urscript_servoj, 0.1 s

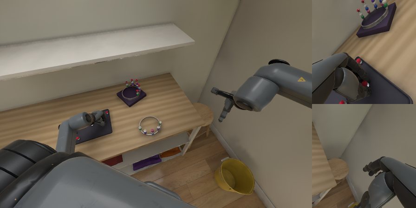R joints 70 71 -65 118 -125 81 -98, 520 -144 1073, 0 0 -100, 96 -28 0, 96, tips 17 -13 122, 29 106 123, 6 107 125, -18 107 121. L joints -22 10 37 98 -147 53 160, 368 499 803, -1 0 -100, -91 -41 1, 9, tips 16 -32 124, 24 -58 125, 6 -57 125, -13 -40 66. Torso joints 752. Camera 121 27 1500, 58 23 -78, 36 -93 0
servoj([1.2194, 1.2308, -1.1421, 2.0672, -2.1863, 1.4154, -1.7027]) # right
rq_move(0) # right
set_thumb([0.017, -0.013, 0.122]) # right
set_index([0.029, 0.106, 0.123]) # right
set_middle([0.006, 0.107, 0.125]) # right
set_ring([-0.018, 0.107, 0.121]) # right
servoj([-0.3827, 0.1829, 0.6418, 1.7166, -2.5695, 0.9223, 2.7923]) # left
rq_move(232) # left
set_thumb([0.016, -0.032, 0.124]) # left
set_index([0.024, -0.058, 0.125]) # left
set_middle([0.006, -0.057, 0.125]) # left
set_ring([-0.013, -0.040, 0.066]) # left
set_torso([0.752])

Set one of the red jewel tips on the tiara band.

servoj([-0.3825, 0.1828, 0.6417, 1.7157, -2.5695, 0.9219, 2.7919]) # left
rq_move(255) # left
set_thumb([0.017, -0.046, 0.120]) # left
set_index([0.023, -0.049, 0.123]) # left
set_middle([0.006, -0.054, 0.123]) # left
set_ring([-0.013, -0.040, 0.063]) # left
